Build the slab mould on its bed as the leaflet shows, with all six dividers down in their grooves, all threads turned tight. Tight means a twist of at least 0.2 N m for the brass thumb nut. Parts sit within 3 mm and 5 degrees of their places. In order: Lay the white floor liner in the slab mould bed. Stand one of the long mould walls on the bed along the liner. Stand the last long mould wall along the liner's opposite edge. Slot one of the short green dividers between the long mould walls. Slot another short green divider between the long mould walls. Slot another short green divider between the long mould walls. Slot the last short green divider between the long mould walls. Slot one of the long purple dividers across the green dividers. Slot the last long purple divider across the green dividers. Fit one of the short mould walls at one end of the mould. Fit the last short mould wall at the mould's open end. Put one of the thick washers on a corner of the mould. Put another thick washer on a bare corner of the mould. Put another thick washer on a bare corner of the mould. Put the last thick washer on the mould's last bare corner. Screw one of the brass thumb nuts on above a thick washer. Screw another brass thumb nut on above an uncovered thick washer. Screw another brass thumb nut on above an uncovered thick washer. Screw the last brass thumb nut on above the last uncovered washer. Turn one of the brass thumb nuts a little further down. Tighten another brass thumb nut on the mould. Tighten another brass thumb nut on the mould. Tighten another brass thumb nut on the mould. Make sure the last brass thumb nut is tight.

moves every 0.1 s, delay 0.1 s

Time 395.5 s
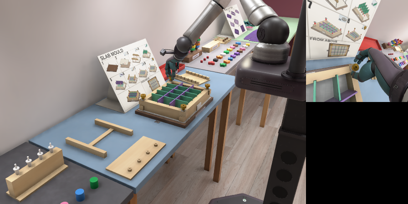C526 R525642628500600501446500584033t515523624i524570625m506571625r490540566l479539559e597521607

R502499500500434501500
R502499501500434501500
R502499501500434500500e512510507
R501499501500434500500
R501499501500434500500
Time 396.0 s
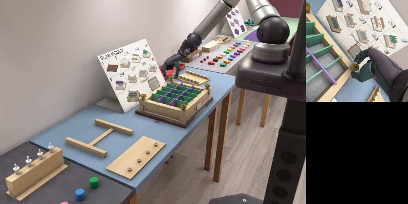C526 R525642628500600501400500498033t515523624i524570625m506571625r490540566l479539559e605523610

R501499501500434500500e482530510
R501499502500435500500
R500499502500435500500
R500499501500434499500
R499499500500434499500
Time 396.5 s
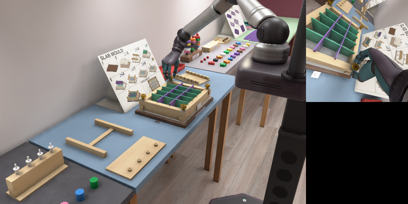C526 R526643628499600502450501414033t515523624i524570625m506571625r490540566l479539559e594537613

R499499500500434499500
R499499500500438499500
R499499500500457499500
R499499500500479499500
R499499500500494499500
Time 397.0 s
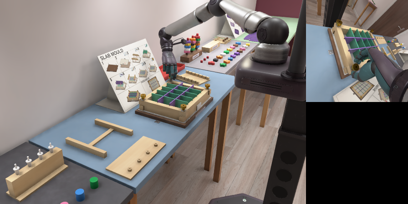C526 R526642628499600501526501403033t515523624i524570625m506571625r490540566l479539559e577547609

hold
hold
Rt500505500i500496500m500495500
Rt500509500
Rt500504500i500496500m500495500
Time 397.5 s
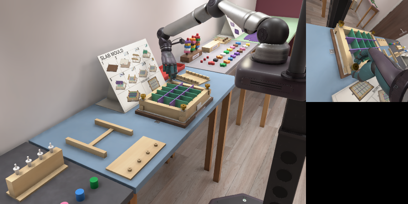C526 R525642628499600501526501403026t515527624i524567625m506567625r490540566l479539559e576548609

Rt500503500i500496500m500495500
Rt500498500i500496500m500495500
Rt500499500i500501500m500499500
Rt501513496i499496498m500495497r500500499l500500499
Rt502525492i498490497m499489495r500500497l500500497
Rl501500497
Rt501521493r500500497
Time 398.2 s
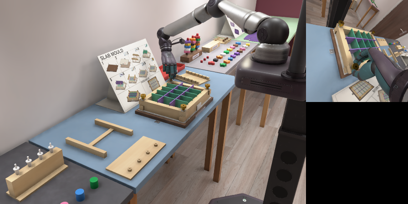C526 R525643628499600501526501403018t516530624i523563625m506563625r490540563l479539557e576548609

R501499498500502500500r500500497l501501497
R501499498500512500500t501519494m500490496
R501499499500525500500t501518494i499492497m500491496r500500497
R500499499500542501500t501516495i499493498r500500497l500500498
R500499499500555501500i500494498m500492497l500500498
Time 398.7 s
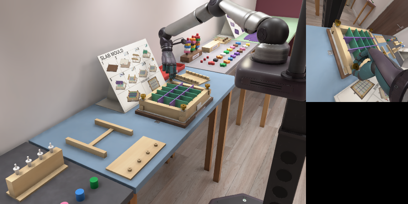C526 R525642628500600501508501400019t515530624i523563625m506563625r490540560l479540554e582545611

R500499499500563501500t501515496r500501498
R500499499499566501500t501514496m500493497r500501498l500501498
R500499499499566502500i499495498e540464498
R500499499500566502500r499501499
R500499499500566501500i499496499l500501499
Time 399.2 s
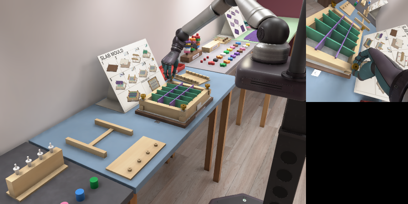C526 R525643628500600500423500437019t515529624i524562624m506563625r490541557l479541551e600530612

R500499500500567501500t501517495i499495499m500492497r499502499
R500499500500567501500t502520493i499493498m500491496
R500498500500566501500t502522493i498492498m500490496
R500498500501566500500
R500499500501566500500t502521493e481498496
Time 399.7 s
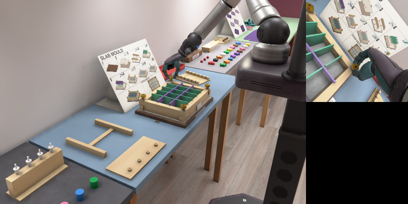C526 R525643628499600499406499533018t515529624i524562625m507563625r490543556l478542551e604521609

R500499500501566500500t502520493i499493497
R500499500500566500500e463508496
R500499500500566500500t503519494m499491496
R500498500501566500500i499493498e456517495
R500498500501566499500t503520494
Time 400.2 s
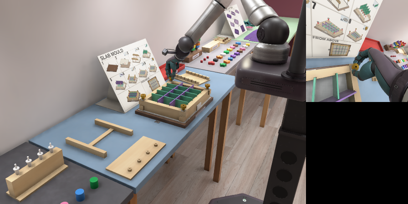C526 R525643628498600500479500598018t515530624i524562624m506563625r490543556l478542551e589524606

R500499500500567499500t502520493m499490496
R500499500499567500500
R501499500499567500500
R501499500499566500500
R501499500499566500500e481539502
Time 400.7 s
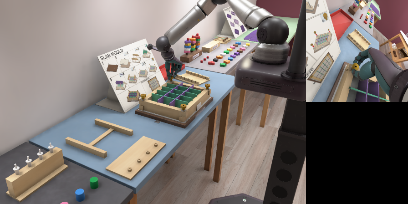C526 R525643628498600501579501561018t516530624i524562625m506563625r490543556l478542551e575536605

R501499500499566500500
R501499500499566500500
R501499500499566500500t501519494m500492497
R501499500499566500500
R501499500499567501500
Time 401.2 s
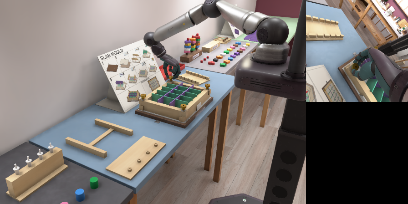C526 R525643628499600501597501474019t515529624i524562625m506563625r490543556l478542551e572552607

R501499499500563501500
R501499499500544501500
R501499499500522500500
hold
hold
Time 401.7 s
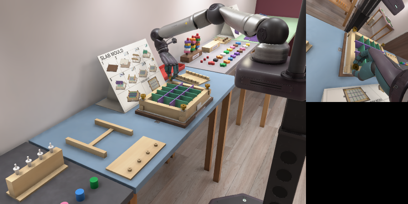C526 R525643628500600501558501418019t514529624i524561625m506563625r490543556l478542551e578556610

R500499499500500501500
Rt502514496i499496499m500494498
Rt501505499i500499499m500498499
Rt500499500i500501500m500501500
Rt500497500i500503500m500503500
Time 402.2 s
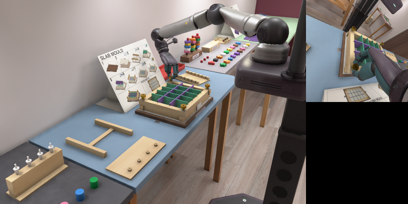C526 R525642628500600500557500418021t514527624i524562624m506563625r490543556l478542551e578556610

Rt500496500i500505501m500505500
Rt500496500i500507501m500506500r500500503l500499503
Rr500499504
R501500500t501499500r500498507l501498506
Rr500499504l500499503
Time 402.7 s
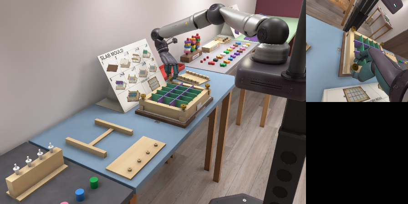C526 R525642628499600500557501418032t515523624i524570625m506570625r490541561l478540555e578556610

Rr500501504
R501500500500498500500r500500502l500500502
R501500500500489500500r500500502
R501500499501476500500
R500499499501458500500r500499501l501500502
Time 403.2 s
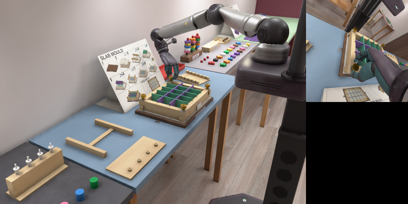C526 R525643628499600500567501426032t515523624i524570626m506570625r490541564l478539558e576556609

R500499498501445500500r500499501
R500499499501437499500
R501499499501435499500r500500501
R501498500501434499500
R501498500501434499500
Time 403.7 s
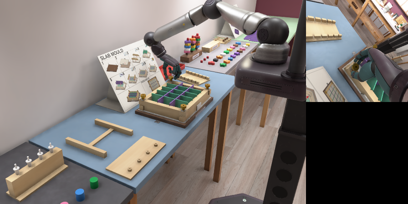C526 R525643628499600501598501518032t515523624i524570626m506570625r490540566l479539559e572546606

R501499499501434499500
R500499499501434499500
R500499499500434499500
R501499499500434499500
R501499499500434500500
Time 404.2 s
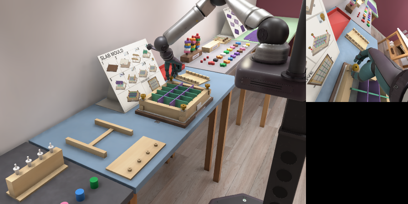C526 R525643628500600501545500589032t515523624i524570626m506570625r490540566l479539559e580531605

R501499499501435500500e537474504
R501499499501435500500
R501499498500435500500
R501499499500434500500e544489506
R502499499500434501500
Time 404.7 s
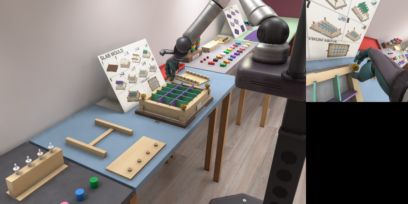C526 R525643628500600501448500585032t515523624i524570626m506570625r490540566l479539559e596521607

R502499500500434501500
R502499501500434501500
R501499501500434500500
R502499502500435500500e504517509
R502499502500435500500
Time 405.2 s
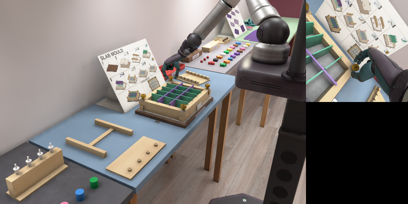C526 R525643627500600501400500500032t515523624i524570626m506570625r490540566l479539559e605523610

R501499502500435500500
R501499501500435500500
R500499501499435500500
R500499501499434499500
R500499501500438499500
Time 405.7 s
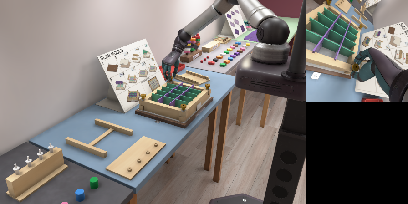C526 R526643628499600501448500415032t515523624i524570626m506570625r490540566l479539559e595537613

R499499501500457499500
hold
hold
R500499500500499500500
hold
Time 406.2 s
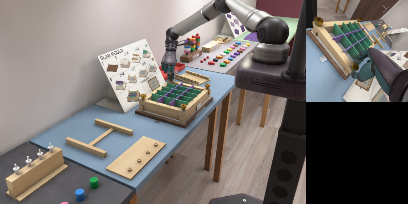C526 R526643628499600501483500401032t515523624i524570626m506570625r490540566l479539559e587543612

hold
Rt500506500i500494500m500494500
Rt500504500i500498500m500499500
Rt501514497i499493498m500493498r500500498l500500499
Rt500505500i500494500m500495500r500499500l500500501
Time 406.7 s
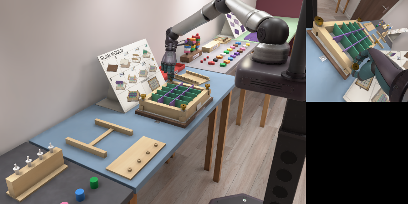C526 R525643628499600501483500401023t515528624i524566625m506567625r490540566l479539559e586543612

Rt500500501i500496500m500496500
Rt500505499i500499500l501500500
Rt502520493i498494497m500493496r500501498l500500498
Rt503532486i498488495m500487493r500500497l501500497
Rt503531486i498486495m499486493
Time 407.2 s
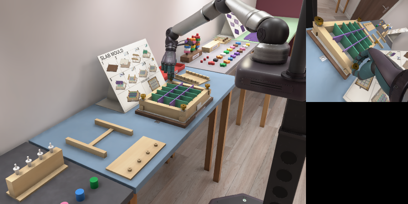C526 R525643629499600501483501401017t516532624i524563625m507565625r490540564l479539558e586544612

R500499498t503532486i498484494m499483493r500500497l501501497
R500499498500502500500r500500497
R500499498500512500500l500500498
R500499498500525500500i497485495r500500497l500500498
R500499498500542501500e528476502
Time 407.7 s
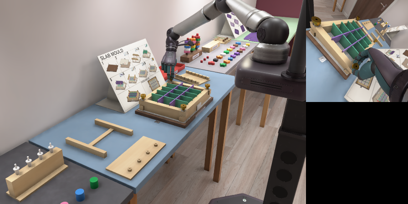C526 R525643628500600501471501404017t516531624i524562624m506564625r490540560l479540555e589542613

R499499499500556501500t503531486i498486495m500485493r500501497l500501498
R499499499500564501500
R499499499499567501500t502530487m499486494r500501498l500501498
R500498499500568501500t502529488i497487496
R499498499500568501500
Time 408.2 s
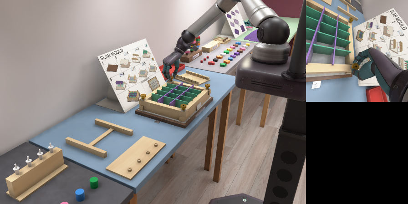C526 R525643628500600500406500467017t516531624i524562625m506563625r490541557l478541552e604527612

R499498500500568501500i497488496m500487494r500501499l500501499
R499499500500568501500t501528489
R500499500501568501500i498489496m500488495r500502499e487492494
R500499500501568500500t501528489e476498495
R500499501501567500500
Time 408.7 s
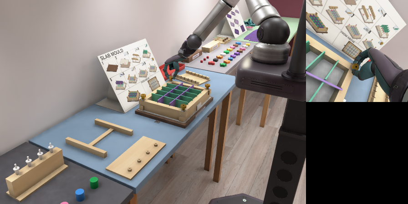C526 R525643628499600500424499565017t515531624i523562625m506564625r490542556l478542551e602521608

R500499501500567500500t503527489i499490496r499501500
R501499501500568500500t504526490e456512494
R501499501500568499500
R501499501500568499500t505527490i498491497
R501499500500566499500t505527489e464528497
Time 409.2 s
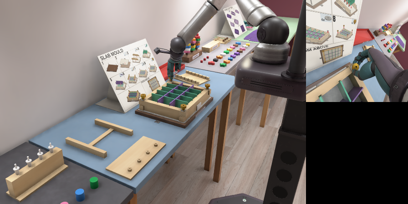C526 R525643628498600500517500599017t512531624i525561624m506564625r490543556l478542551e584526605

R501498500500559499500
R502499500500550500500t508526490
R502499500500543500500
R503499500500541500500t511526490i497490496
R502499500499540500500
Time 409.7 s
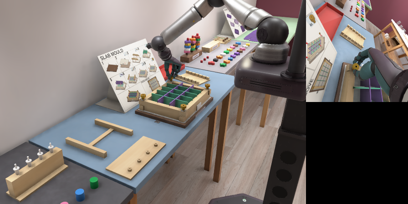C526 R525643628499600501585500553016t510531623i525562625m506563625r490543556l478542551e574537605

R502499499499538500500
R501499501500526500500
R500499502500514500500t512526490i497487496m500491496
hold
Rt514525490m500494497
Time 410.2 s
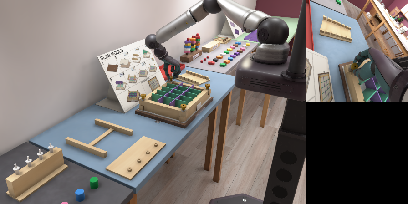C526 R525643627500600501597500526015t510532623i525563625m506560624r490543556l478542551e572542605

hold
R500499503500502501500t515524491
R500499503500511501500t515523491m499495497
R500499503500523501500t515523491i496486495
R500499503500531501500t516523491m500496498
R500499505501532501500m500498500
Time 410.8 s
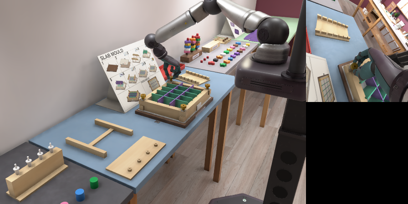C526 R525643626500600500600500505012t512534623i523564625m506557622r490543556l478542551e571546605

R501498507501523501500
Rt516522491i498484494
hold
Rt516519493i498486495m500498499
hold
